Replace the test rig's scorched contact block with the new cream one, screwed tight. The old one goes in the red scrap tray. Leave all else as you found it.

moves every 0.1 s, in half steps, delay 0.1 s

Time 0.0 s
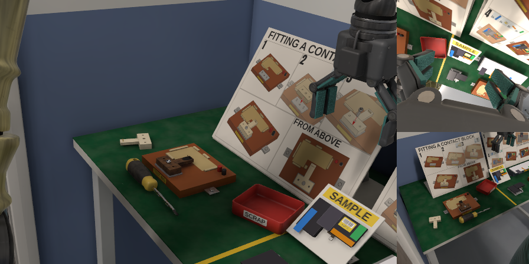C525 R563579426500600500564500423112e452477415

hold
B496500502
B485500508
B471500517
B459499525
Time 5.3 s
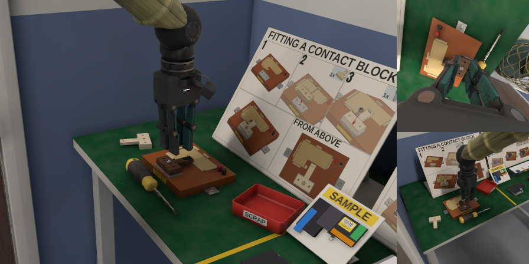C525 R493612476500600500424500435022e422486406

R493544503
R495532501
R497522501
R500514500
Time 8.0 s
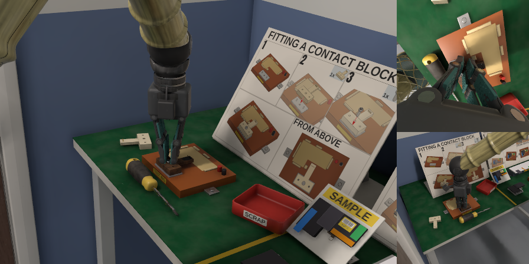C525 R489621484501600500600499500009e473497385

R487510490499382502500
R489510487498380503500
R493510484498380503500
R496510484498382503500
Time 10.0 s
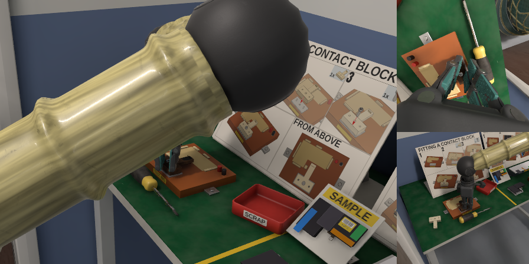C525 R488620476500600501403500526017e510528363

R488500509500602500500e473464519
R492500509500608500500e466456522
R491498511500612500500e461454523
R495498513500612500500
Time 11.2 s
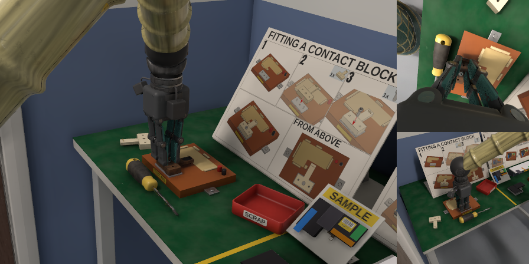C525 R487621483500600500593500537017e479500381

R514500499501616498500
R514500497500616500500
R513498494500618500500
R511500493500618500500
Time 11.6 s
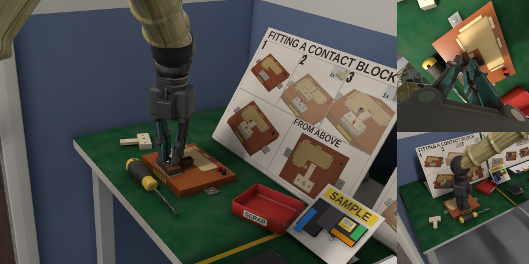C525 R491621483500600500588500452017e463492389

R509498489500616500500e421478539
R505500487500616500500e421482539
R504502486500616500500e416486543
R499500486498616499500e414490547
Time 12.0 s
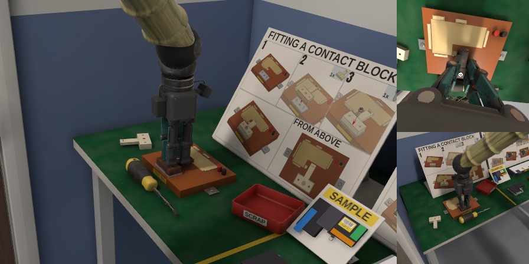C525 R493621481499600500529501404017e450489396

R497502486498616499500e413496548
R494504487501610498500
R493504489501598498483
R494504494500566500500
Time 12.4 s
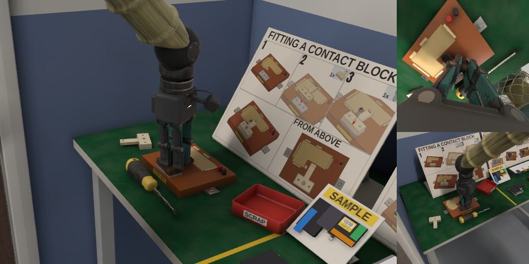C525 R492621477500600500439500421016e428488408

R498504499500528500500
R500504500500506500500
hold
hold
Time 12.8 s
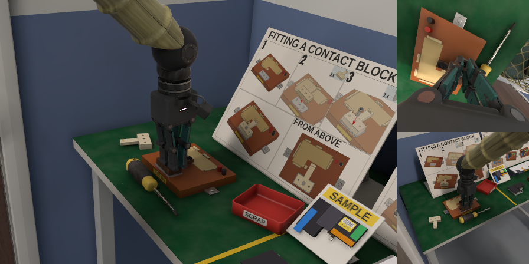C525 R491621477500600500423500436009e425488410

R502504504498462499500
R507502509498422499500
R506504513500398500500
R503504514502386501500e596500448
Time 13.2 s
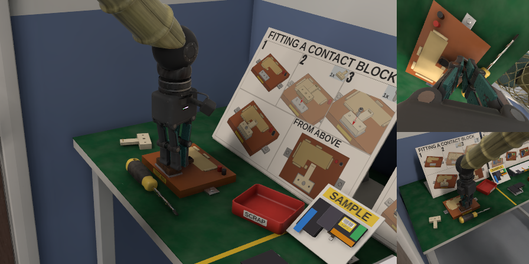C525 R492621478501600499443500418009e430488407

R501504514499380502500e600506445
R498504515499380502500
R494504515501380503500
R490504513501378503500
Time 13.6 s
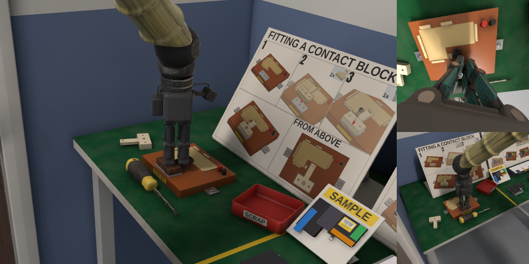C525 R493621481501600499524499403009e448489397

R488504509501378503500
R487504506501380503500e591530452
R485504502501380503500e591534452
R484504500501380503500e588538454
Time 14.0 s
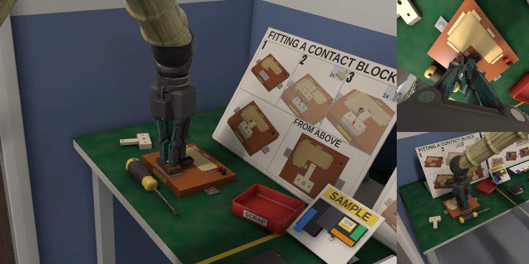C525 R490621484501600499590499457009e465493389

R483504497501378503500e584542457
R485504494498378503500e580546459
R487504490498380503500e577550460
R488504488500380504500e576552459
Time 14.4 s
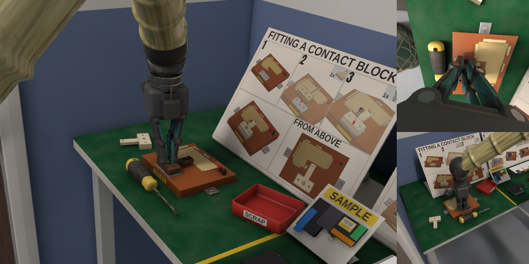C525 R487621483501600499585499552009e484503378

R492504486501380503500e573554460
R495504485499380502500e566554463
R499504483499382502500e563556465
R500504484498384503500e557556466
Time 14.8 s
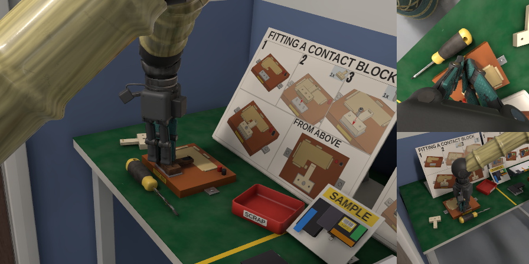C525 R485620481501600500525499597009e494511373

R505502484498386503500e552554471
R506502485499386502500e549554473
R509502489499388502500e544552477
R511502490499390502500e539552481
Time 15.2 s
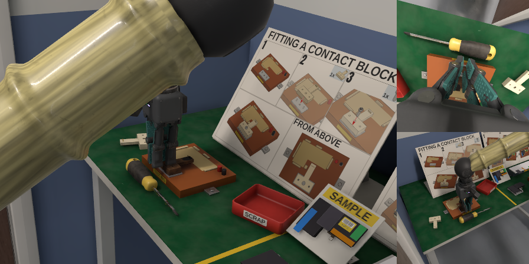C525 R486620478501600500445500583009e505521366

R511502493499396502500e533546484
R512502495500402500510e528542489
R508502498500430500507
R504502500500466500500
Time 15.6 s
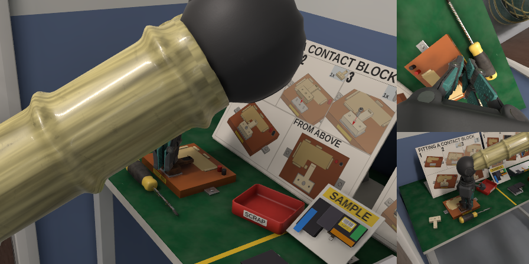C525 R488620476500600500403500522011e511530362

hold
hold
hold
R497500501500536500500
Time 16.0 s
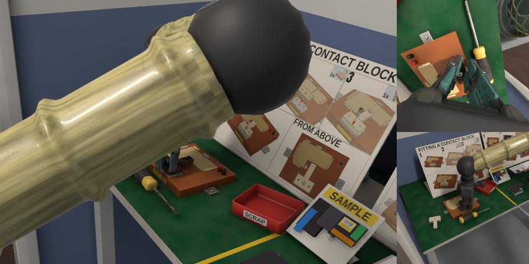C525 R488620476500600501400500508017e512532362

R492498502500574500500
R489498507498596499500e475464515
R488498509500604500500e473464519
R491498511501608498500e466458517
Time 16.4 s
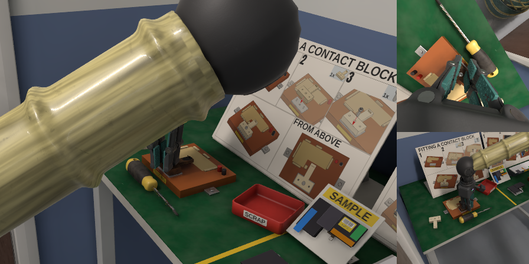C525 R487620477500600500419500559017e507525365

R491498511501610498500e462454521
R495498513500612500500
R497500512500612500500
R499500513500612500500e451454527
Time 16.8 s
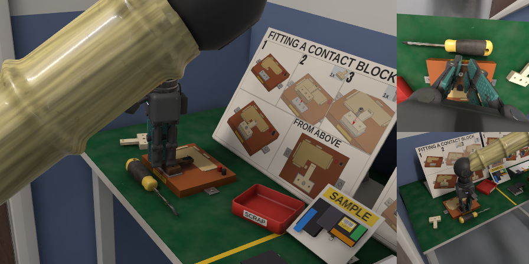C525 R485620479500600500479500598017e501517369

R502498515501614498500e449454530
R506500513501616498500e444454532
R509498512500618500500e439454532
R511498509500618500500e436456534
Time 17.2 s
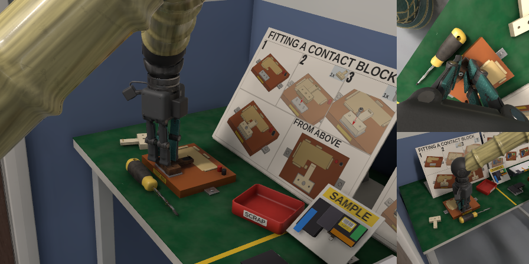C525 R486621482500600500568500573016e487505377

R513500505500618500500e435456536
R514500504501616498500e433458535
R514498499501616498500e430462535
R514498497500618500500e425466537
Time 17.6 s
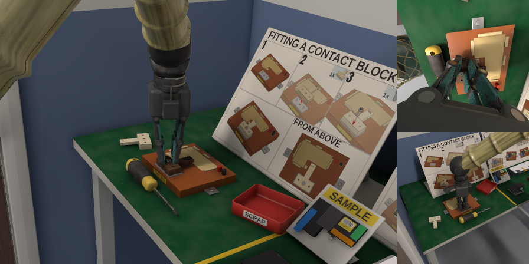C525 R489621484500600500600500505017e476498383

R513498494500618500500e424470538
R510498492500616500500e421472539
R509500489500616500500e420476541
R505500487500616500500e417480542
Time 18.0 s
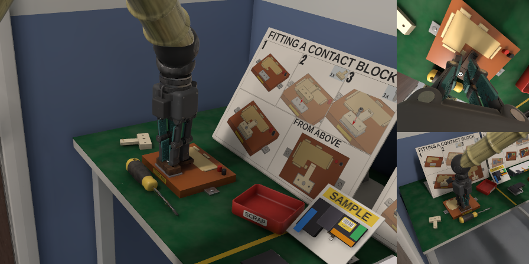C525 R492621482499600500567501426017e460491391

R504500486500616500500e415484545
R499500486498616499500e412488546
R497500486498616499500e411494547
R494502487500610500500e417500546
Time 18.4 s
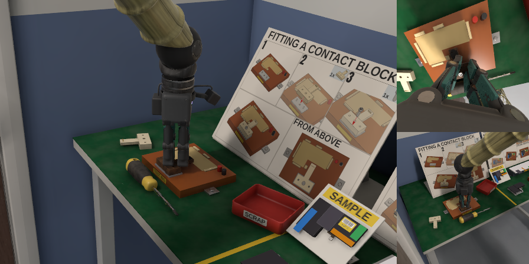C525 R493621479500600500486500401017e442488400

R493502489501598498483e424504541
R495502492501566498500e448506529
R497502498500528500500
hold
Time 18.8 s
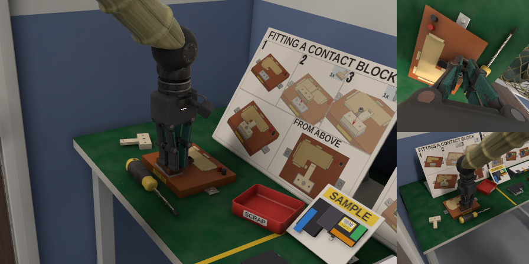C525 R491621477500600501426501433010e427488408

hold
hold
R502502504498464499500
R505502508498424499500
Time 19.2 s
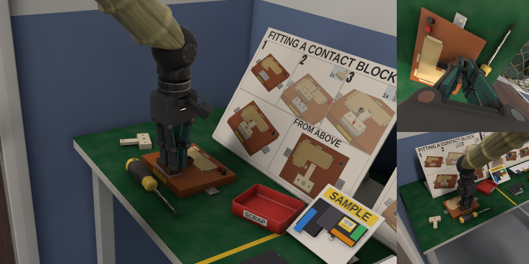C525 R491621477500600500424500435010e426488409

R506502510499400502500
R503502514501388503500
R501502514502382501500e597506446
R496502514502380501500e596512448
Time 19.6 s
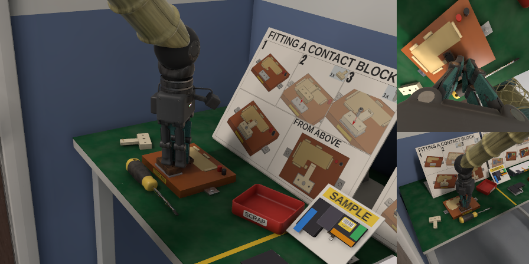C525 R493621479500600499481499402010e440488402

R495502513499380502500e594516451
R490502513499380502500
R488502509501380503500
R487502506501380503500
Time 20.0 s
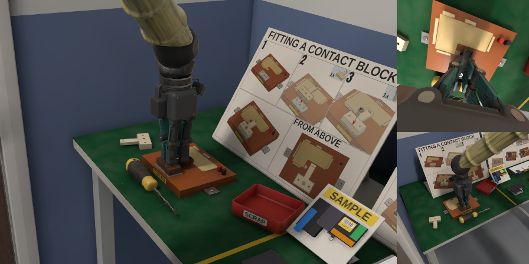C525 R492621483501600499564499423009e458491392

R485502502501380503500
R484502500499382502500e587540456
R484502495499382502500e584544457
R485502494500380504500
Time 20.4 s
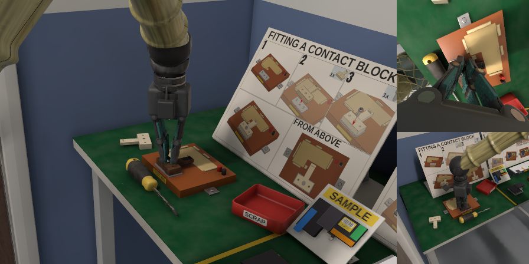C525 R489621484502600500600498500010e474497384

R486502492500380504500
R488502488499382502500
R491502488499382502500e568552464
R493502484498382503500e568558464
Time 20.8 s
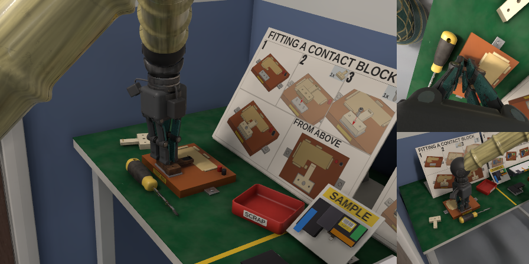C525 R486620482501600500564499577009e488506376

R498502485498382503500e562556467
R500502484499384502500e555554470
R502502485499386502500e550552471
R505502487499388502500e545552475
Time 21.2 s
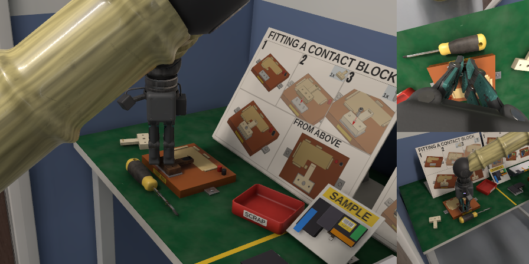C525 R485620479501600500483500598009e501517369

R507502488497388501500e541552478
R511502490497390501500
R511502493499396502500
R510502494499404502510
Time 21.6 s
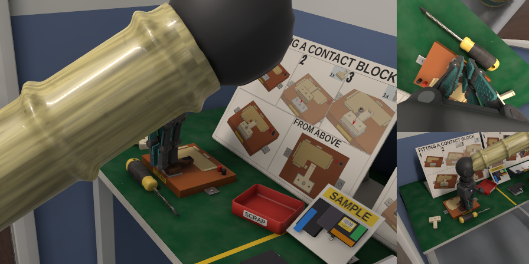C525 R487620477501600500411500546009e510529363

R508502498497432501508e520530493
R503502499498468499500
R502500501500492500500
hold
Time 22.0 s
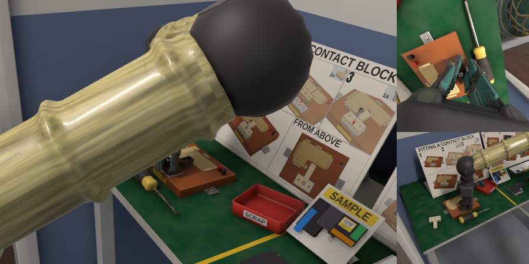C525 R489620476500600500400500508017e513532362

hold
R495500501500536500500
R490498501500574500500
R488498505500596500500e474464512
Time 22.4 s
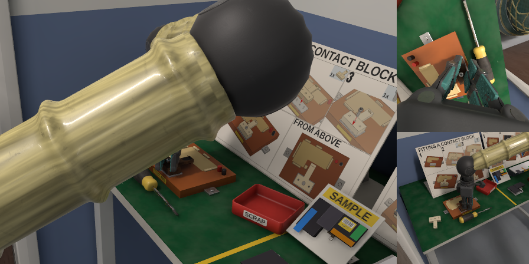C525 R488620476500600500402500518017e512531362

R488498509501604498500e472462516
R489498510501608498500e467458520
R491498511500610500500e463454522
R495498513500612500500e458454524
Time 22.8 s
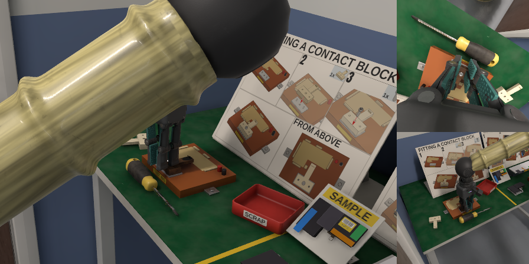C525 R486620478500600500441500580017e506523366

R497500512500612500500e456454527
R499500513500612500500e453454528
R503498514501614498500e448452529
R506498513501616498500e444452532
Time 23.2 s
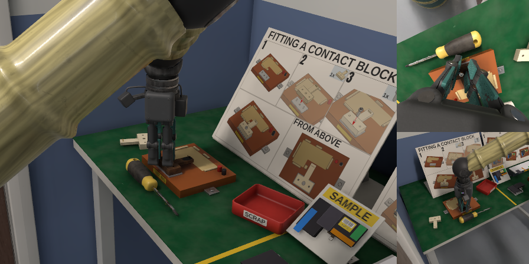C525 R485620481500600500531500595017e494510373

R509498512500618500500e441454533
R511500509500618500500e438456533
R513500505501618498500e434458533
R514498504501616498500
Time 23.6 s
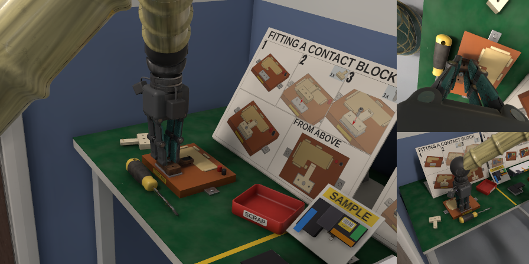C525 R487621483500600500593500537018e481501380

R515498502500616500500
R515498498500618500500
R511500493500618500500e425466537
R511498490501616498500e425470537
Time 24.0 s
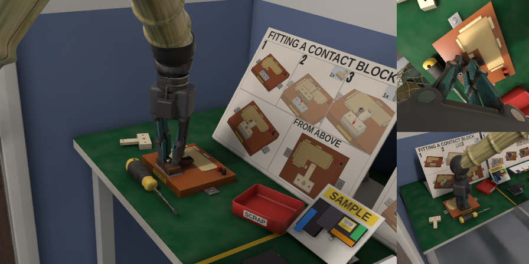C525 R490621483500600500592500462017e469495386

R509500489501616498500e422474537
R505500487500616500500
R502500485500616500500
R499498486500616500500
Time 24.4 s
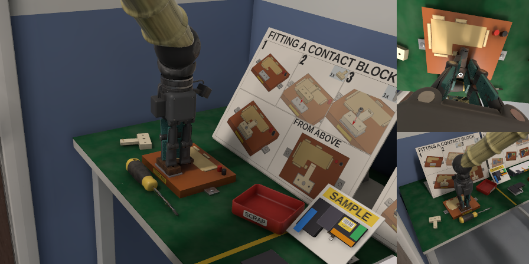C525 R492621480500600500519500402017e447488397

R497498486500616500500
R495502488500610500500e420500545
R494502490500598500482e429504542
R495500492500566500500e448504529
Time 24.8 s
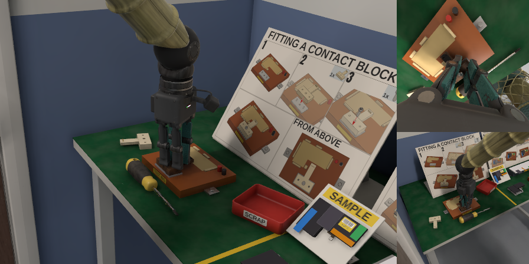C525 R492621478500600500447500415017e434487404

R497500498500528500500e476502513
R497500501500506500500
hold
hold
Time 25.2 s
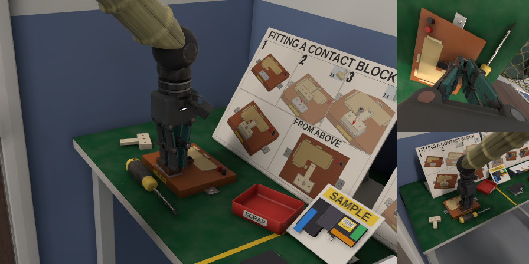C525 R491621477500600500424500435010e427488408

R502500504498462499500
R505500508500424500500
R506500510499400502500e586496453
R503500514499386502500
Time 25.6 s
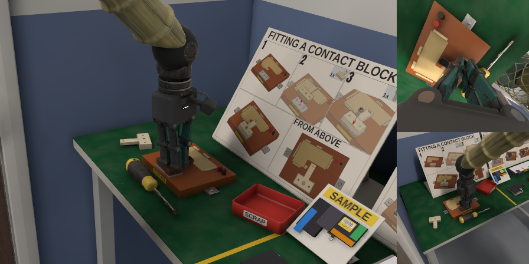C525 R492621478501600500443500418010e432488405

R501500514501380503500
R496500514501380503500
R493500512501382503500
R490500513501380503500e591524452
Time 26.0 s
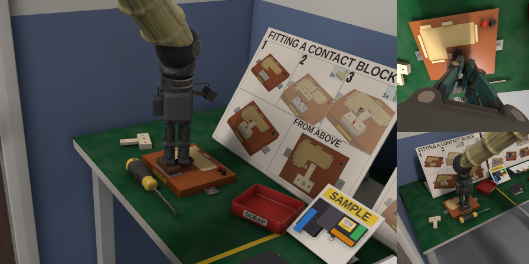C525 R493621481501600499525499403010e450489396

R488500509501380503500e594530451
R485500505501380503500e590532454
R485500502501382503500e584536457
R484502500499382502500e583540458
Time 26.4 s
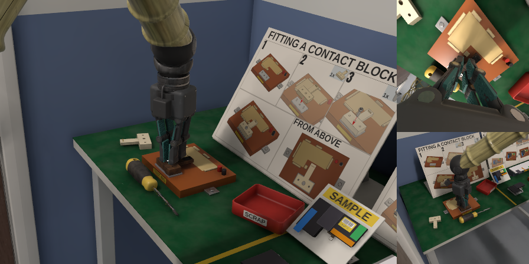C525 R490621484501600500595499468010e471496385

R484502495499380502500
R485502494499380502500
R487500490498380503500
R488500488498382503500e572554461
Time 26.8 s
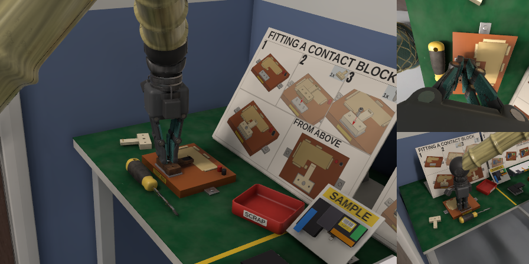C525 R487620483501600500585499552009e486504377

R492500486499382502500e569556462
R494500483499380502500e563554465
R499500483499382502500e557552466
R500500484499386502500e552552471
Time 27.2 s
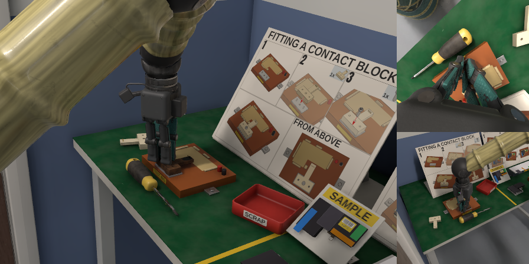C525 R485620481501600501525499597009e496512372

R504500486497388501500e548552475
R506500485497386501500
R509500489499388502500
R511500490499392502500e536548482
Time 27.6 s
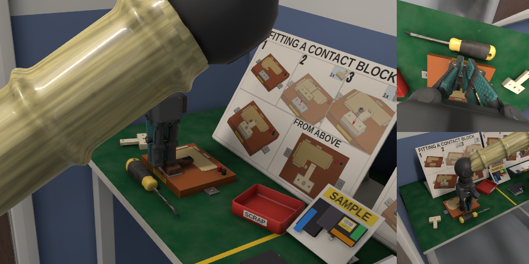C525 R486620478501600500444500583009e506523366

R511500493499398502500e533546484
R512500495500406500510e525538489
R508500498500432500507e516526493
R503500499498470499500
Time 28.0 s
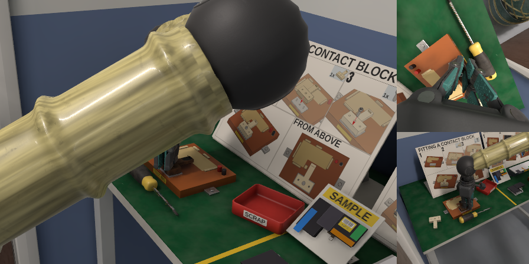C525 R488620476500600500402500521010e512532362

hold
R499500502500500500500
hold
R500500500
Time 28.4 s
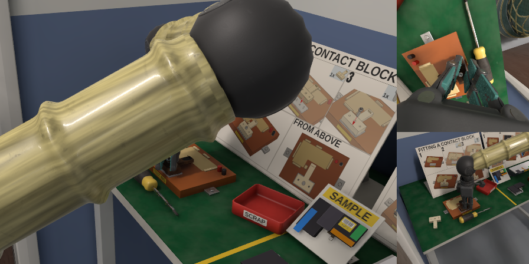C525 R489620476500600500400500508017e513533362

hold
hold
hold
hold
R495500501500536500500
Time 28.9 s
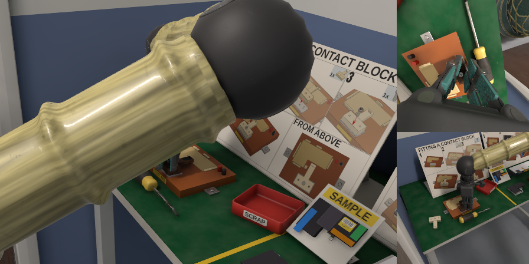C525 R489620476500600500400500508017e513533362

R489498503500574500500e484474507
R488498505501596498500e478466510
R489498507501602498500e470460515
R490500508500606500500e468458518
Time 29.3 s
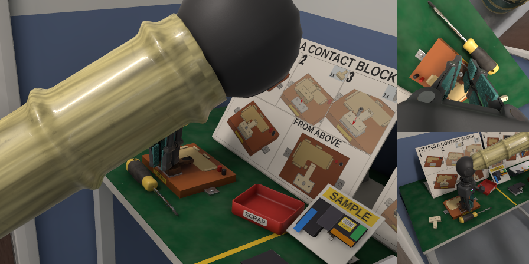C525 R486620477500600500425500567017e508526364

R491498511500606500500e464456521
R495498513500608500500e461454523
R496498514501610498500e457454526
R499498513501612498500e454454526
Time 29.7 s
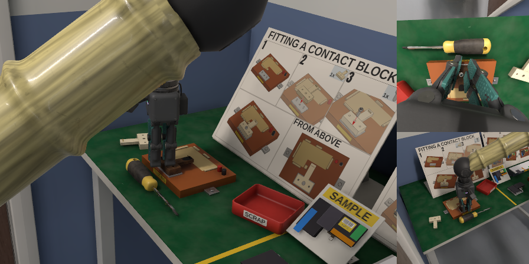C525 R485620480500600500497500600017e500516369

R502500513500616500500e450454529
R506500513500618500500e447452531
R509500512501618498500e441452533
R510498511501616498500e439454532
